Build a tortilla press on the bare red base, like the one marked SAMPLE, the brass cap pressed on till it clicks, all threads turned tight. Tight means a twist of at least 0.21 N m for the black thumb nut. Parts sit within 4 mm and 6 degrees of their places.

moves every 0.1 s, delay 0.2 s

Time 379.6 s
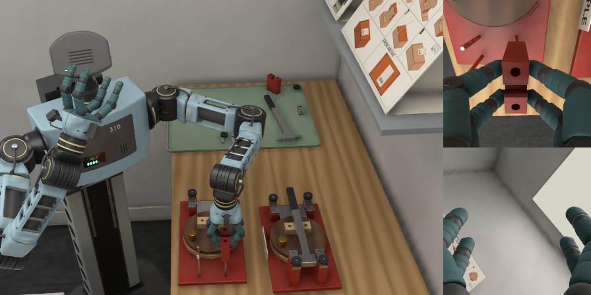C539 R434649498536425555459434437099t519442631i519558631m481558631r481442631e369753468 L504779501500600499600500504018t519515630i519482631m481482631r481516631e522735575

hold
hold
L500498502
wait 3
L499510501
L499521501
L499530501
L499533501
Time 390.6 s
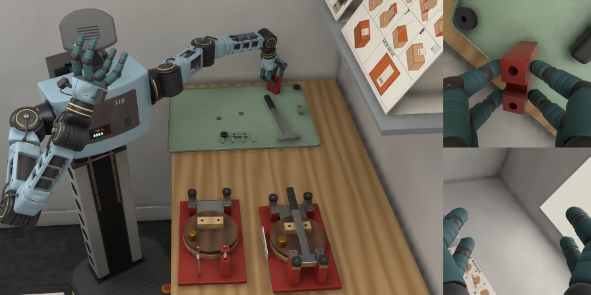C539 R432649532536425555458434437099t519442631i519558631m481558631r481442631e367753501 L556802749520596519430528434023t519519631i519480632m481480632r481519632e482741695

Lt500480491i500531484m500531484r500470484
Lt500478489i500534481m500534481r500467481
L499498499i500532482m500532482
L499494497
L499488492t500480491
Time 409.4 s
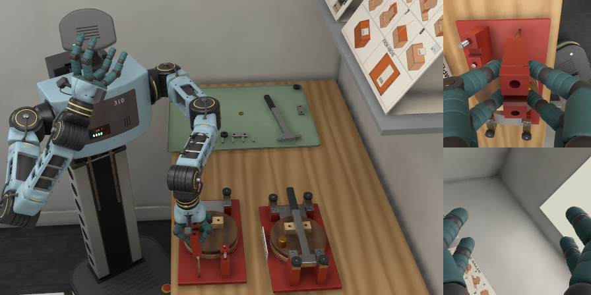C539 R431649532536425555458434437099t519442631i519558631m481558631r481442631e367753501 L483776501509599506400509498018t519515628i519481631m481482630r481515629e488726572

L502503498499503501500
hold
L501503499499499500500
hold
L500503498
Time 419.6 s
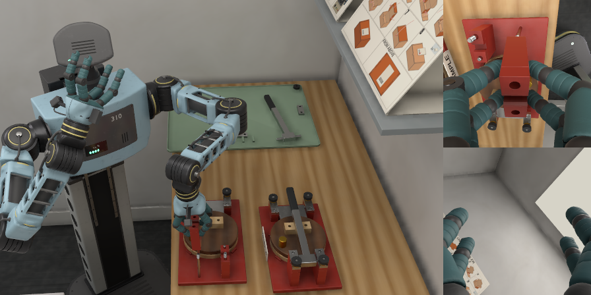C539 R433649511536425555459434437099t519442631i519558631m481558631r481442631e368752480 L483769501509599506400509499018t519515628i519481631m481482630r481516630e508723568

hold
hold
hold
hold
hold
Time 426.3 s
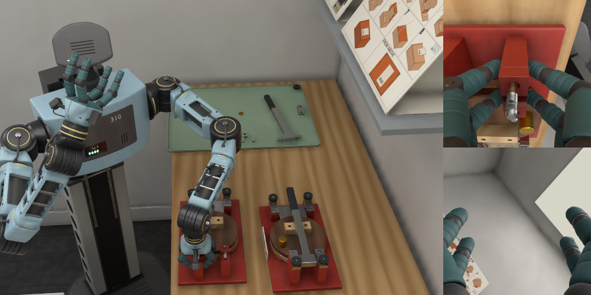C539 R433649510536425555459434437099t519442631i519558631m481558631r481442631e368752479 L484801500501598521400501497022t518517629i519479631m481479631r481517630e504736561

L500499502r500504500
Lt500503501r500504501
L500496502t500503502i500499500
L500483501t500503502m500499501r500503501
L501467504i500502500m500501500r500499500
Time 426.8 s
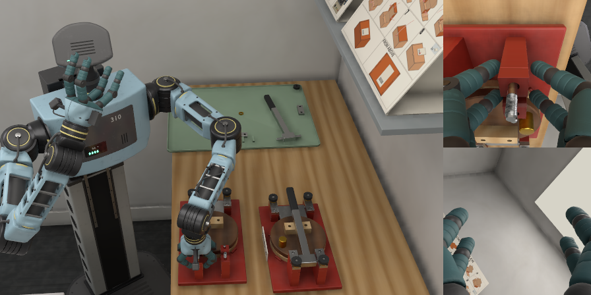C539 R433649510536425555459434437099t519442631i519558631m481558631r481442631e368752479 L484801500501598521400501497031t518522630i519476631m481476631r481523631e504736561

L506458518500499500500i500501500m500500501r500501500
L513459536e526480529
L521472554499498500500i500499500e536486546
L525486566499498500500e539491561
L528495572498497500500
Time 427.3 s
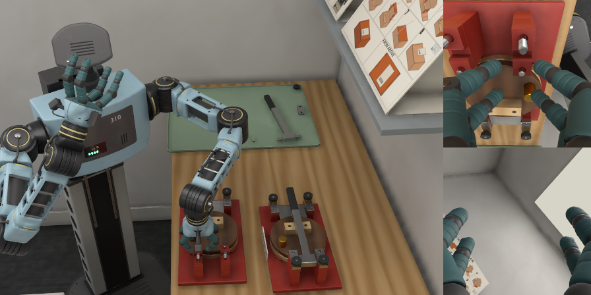C539 R433650510536425555458434437099t519442631i519558631m481558631r481442631e368753479 L488786509501598520400502496032t518524631i519476631m481476632r481524631e512729571

L528499574m500500499
L527500574499497500500
L526500574499498500500
L526500574499498500500
L527500574499498500500
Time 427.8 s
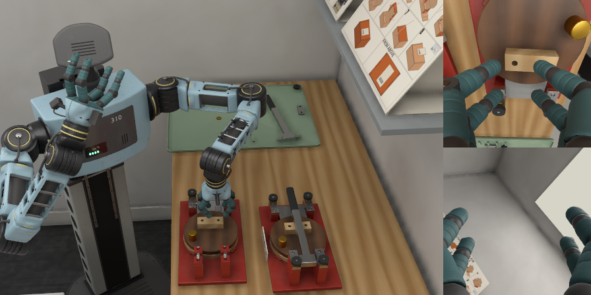C539 R433649510536425555459434437099t519442631i519558631m481558631r481442631e368752479 L500785541501599516400502492033t518524631i519476631m481476631r481524631e525729605

L527500574500497500500
L527500574500497500500
L526500574499498500500
L526500573499498500500
L526500573499498499500e449508569
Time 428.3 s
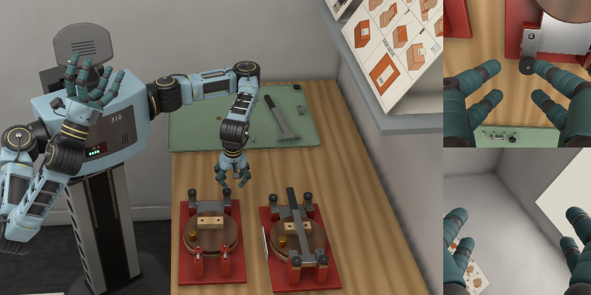C539 R433649510536425555459434437099t519442631i519558631m481558631r481442631e368753479 L512785573500599512401501488033t518524631i519476631m481476631r481524631e517732642

L526500574499498499500e443511561
L526500574499498500500
L526500573499497500500
L526500573499497500500
L527500574499498499500e450504524
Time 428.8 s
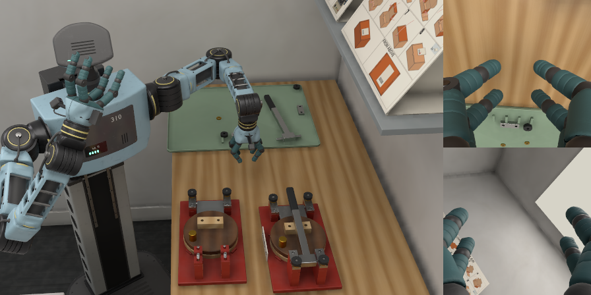C539 R433649510536425555459434437099t519442631i519558631m481558631r481442631e368752479 L524785605500600509401501485033t518524631i519476631m481476631r481524631e492736669

L527500574499498499500e457505517
L527500574499498499500e463504513
L526499574499498499500e472502508
L526499575499498499500e480501505
L526499574499497500500e489498503
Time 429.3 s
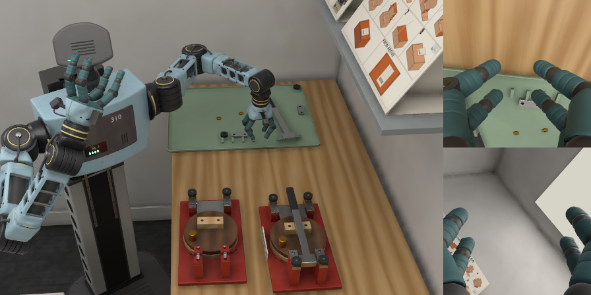C539 R433649510536425555459434437099t519442631i519558631m481558631r481442631e368753479 L536785636500600505402501482033t518524631i519476631m481476631r481524631e473738677

L526500574499497500500e497498501
L527500574499498499500e505499499
L527499574499498499500
L526499574499498499500
L525502572499498499500
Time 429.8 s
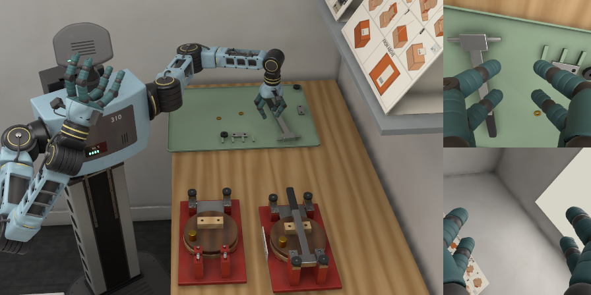C539 R433649510536425555459434437099t519442631i519558631m481558631r481442631e368752479 L548785668499600502402499478033t518524631i519476631m481476631r481524631e472737677

L522514565500498499500
L518527553
L511537534501499499500
L505538517
L500527506
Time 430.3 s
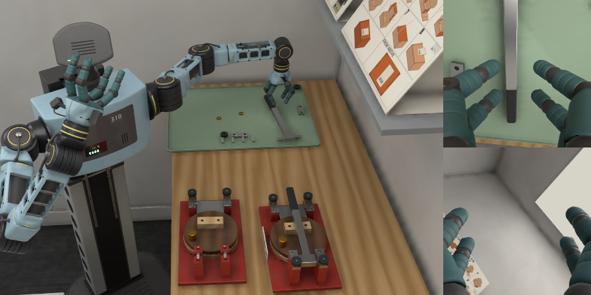C539 R433649510536425555459434437099t519442631i519558631m481558631r481442631e368753479 L557793694499600499403499475033t518524631i519476631m481476631r481524631e483738674

hold
L498503501
hold
hold
hold
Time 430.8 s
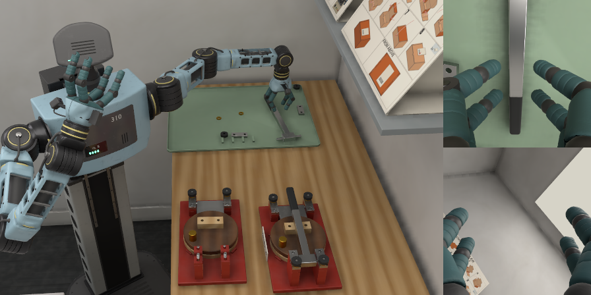C539 R433649510536425555459434437099t519442631i519558631m481558631r481442631e368753479 L557800695500600500403500475033t518524631i519476631m481476631r481524631e484740673

hold
L499499499
L498499499
hold
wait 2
L499512500
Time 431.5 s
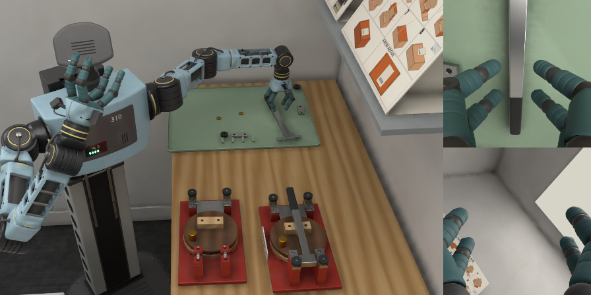C539 R433649510536425555459434437099t519442631i519558631m481558631r481442631e368753479 L557800695500600500403500475033t518524631i519476631m481476631r481524631e484740673

L500523499500501500500
L500530499
L500528500
L499523500
L498516500t500495500i500505500m500504500r500496500
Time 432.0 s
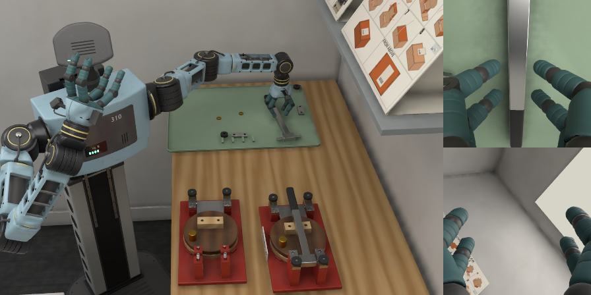C539 R433649510536425555459434437099t519442631i519558631m481558631r481442631e368753479 L558810695499600500403499476033t518524631i519476631m481476631r481524631e486743672

L498508500500500499500
Lt500495500i500505500m500504500r500496500
Lt500495500i500505500m500504500r500496500
Lt500495500i500505500m500504500r500496500
Lt500500499i500505500m500504500r500496500
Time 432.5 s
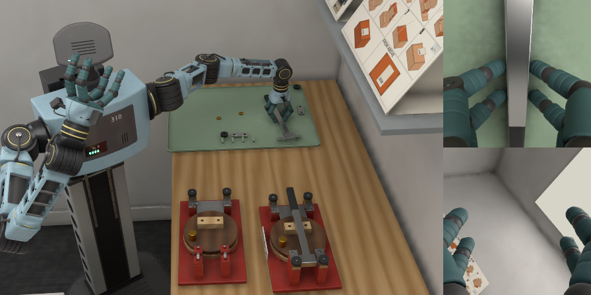C539 R433649510536425555459434437099t519442631i519558631m481558631r481442631e368753479 L557814695500600500403500476021t518518631i519481631m481480631r481520631e486745672

Lt500501499i500500499m500504500r500496500
Lt500494499i500506498m500505499r500495499
Lt500485495i500519492m500517493r500482493
Lt500477490i500531484m500528485r500471484
Lt500476488i500534480m500532481r500468481
L498494498r500469482
L497488493
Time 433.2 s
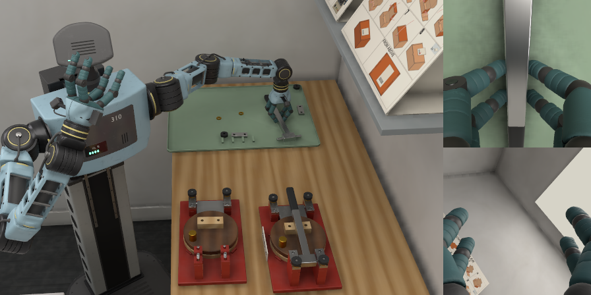C539 R433649510536425555459434437099t519442631i519558631m481558631r481442631e368753479 L557814695500600500403500476016t518516631i519484631m481484630r481516630e486745672

L493481478500501500500t500478489
L489475460500502500500
L485468445e477494510
L482464437500502500500
L481464433499502500500
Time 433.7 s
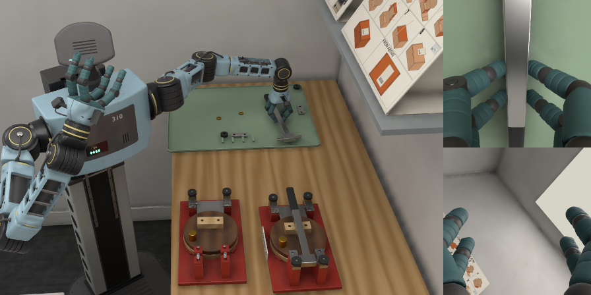C539 R434649511536425555459434437099t519442631i519558631m481558631r481442631e368753479 L556809686500600501403500477016t518515630i519484631m481484630r481516630e479742675

L480465432499502500500
L479466432499502500500
L477466433499502500500e500499500
L476466432499503500500
L476466432
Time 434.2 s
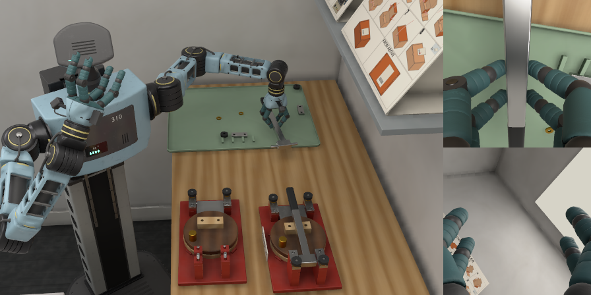C539 R434649510536425555459434437099t519442631i519558631m481558631r481442631e368753479 L548794656500600501402501480016t518515630i519484631m481484630r481516630e474739677

L475469431499502501500
L474473431498502501500e525498491
L472481430499503500500e528499489
L471488429499503500500e532499487
L469493429e538496481
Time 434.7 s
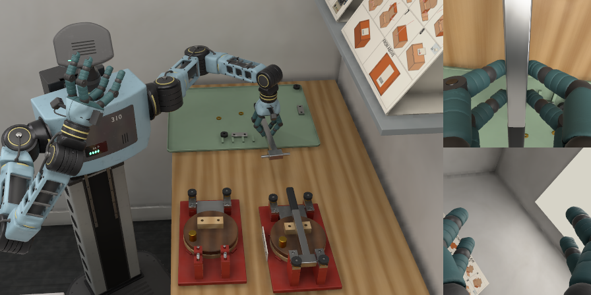C539 R433649510536425555459434437099t519442631i519558631m481558631r481442631e368753479 L538782626500600501401500483016t518515630i519484631m481484630r481516630e482738674

L467496429499502501500e542495477
L465497429499502501500e546493471
L464497430498503500500e547492463
L463497430498503500500
L462496431
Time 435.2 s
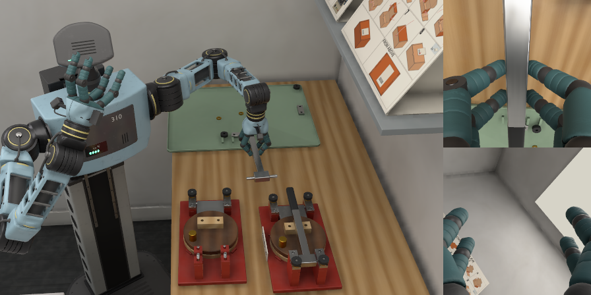C539 R433650510536425555459434437099t519442631i519558631m481558631r481442631e368753479 L525781595500600502401500487016t518515630i519484631m481484630r481516630e500736663

L462497431499502500500
L461497431499503500500
L461497431
L460496432498503500500
L459496433e517489420
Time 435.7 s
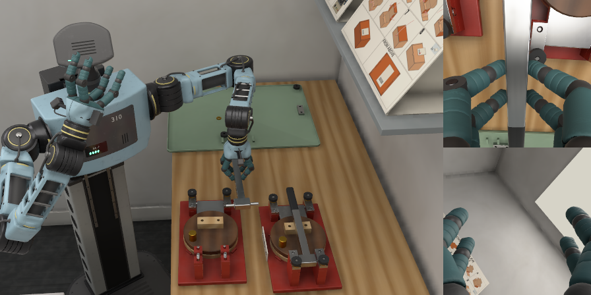C539 R434649510536425555459434437099t519442631i519558631m481558631r481442631e368753479 L510781564501600502400501491016t518515630i519484631m481484630r481516630e520730636

L459498435498503500500e508489420
L467504448
L476510464
L487509482
hold
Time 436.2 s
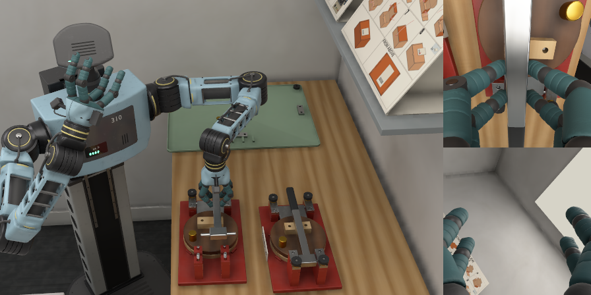C539 R433650510536424555459435437099t519442631i519558631m481558631r481442631e368753479 L494782537501600501400501494016t518515630i519484631m481484630r481515630e525727606

hold
L499497500
hold
L499499499
L499507499
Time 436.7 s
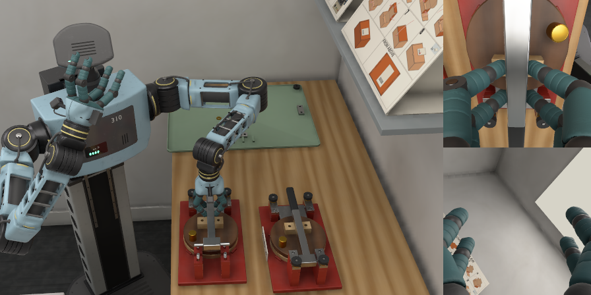C539 R433649510536425555459434437099t519442631i519558631m481558631r481442631e368753479 L493785534500600500400500495016t518515630i519484631m481484630r481516630e524728604

L498515500499501501500
L498518500
L499515501
L499511501
L499510501
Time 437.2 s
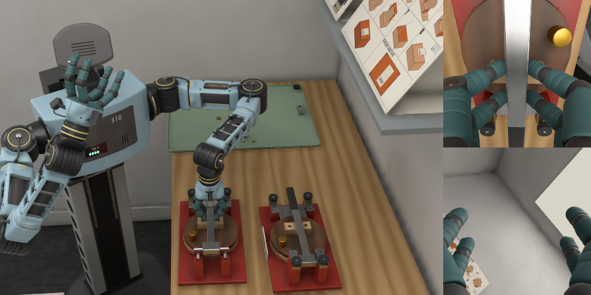C539 R433649510536425555459434437099t519442631i519558631m481558631r481442631e368753479 L492791534499600500400499495016t518515630i519484631m481484630r481515630e525730603

L499510501
L499509500
L499506499
L499502498t500479490m500532481r500469482
L499499499
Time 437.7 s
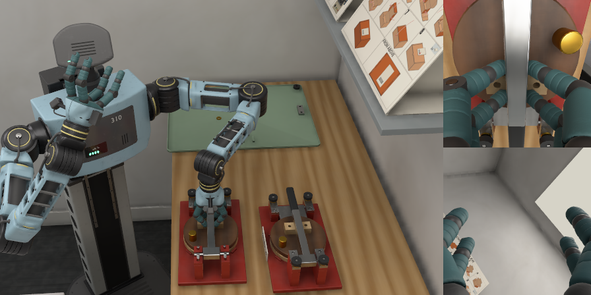C539 R433649510536425555459434437099t519442631i519558631m481558631r481442631e368753479 L492796534499600499400499495016t518515630i519484631m481484630r481516630e525733603

L499498501
L498498503
L498498504
L499498502
L499498500
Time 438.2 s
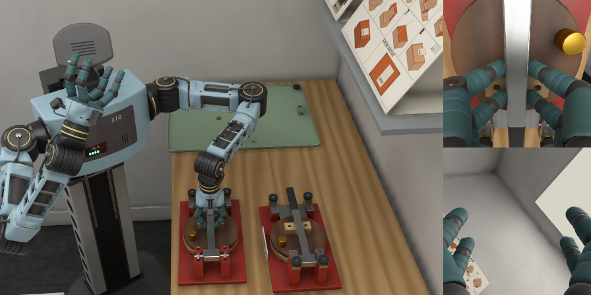C539 R433650510536425555459434437099t519442631i519558631m481558631r481442631e368753479 L492797534500600499400500495016t518515630i519484631m481484630r481516630e525733603

hold
hold
hold
L499500500t500484493i500526487m500525487r500475487
Lt500494498i500509497m500509497r500491497
Lt500501500i500499500m500499500r500501500
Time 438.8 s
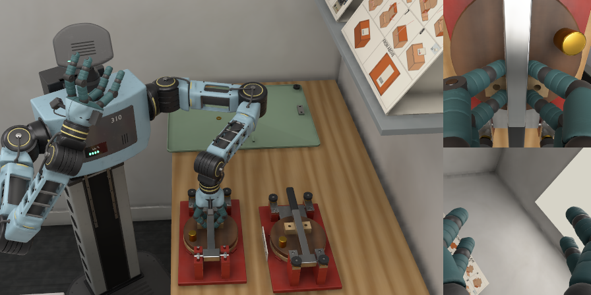C539 R433649510536425555459434437099t519442631i519558631m481558631r481442631e368753479 L492797534500600499400500495017t518516630i519483631m481483630r481516630e525733603

Lt500503500i500497500m500497500r500503500
Lt500505500i500496500m500496500r500505500
hold
Li500497500
Lt500502500m500498500r500502500
L499497502t500504500i500496500m500496500r500504500
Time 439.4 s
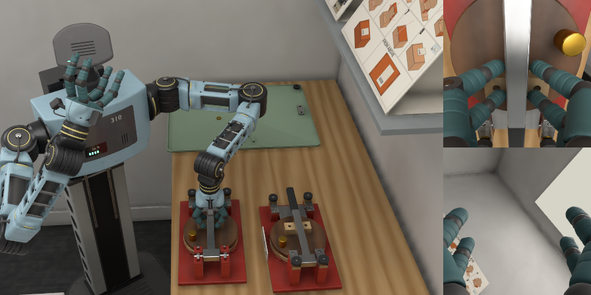C539 R433649510536425555459434437099t519442631i519558631m481558631r481442631e368753479 L492797534499600499400499495027t518521631i519478631m481479631r481521631e525733603

L502485505
L508474511
L522476528
L535486545i500499500e499496557
L544495557
L547499561m500499500
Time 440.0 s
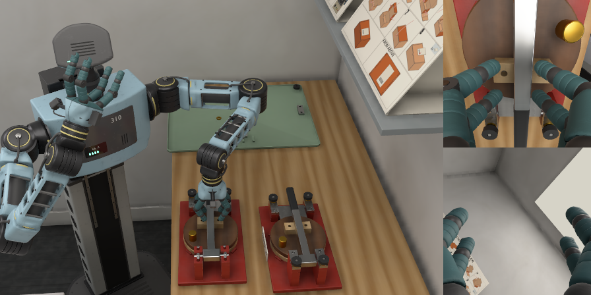C539 R433650510536424555459434437099t519442631i519558631m481558631r481442631e368753479 L497790539500600499400499496034t518525631i519475631m481475631r481525631e525731615

L547500562501501499500
L548500562
L548500562
L548500562e468506551
L548500562e468508542
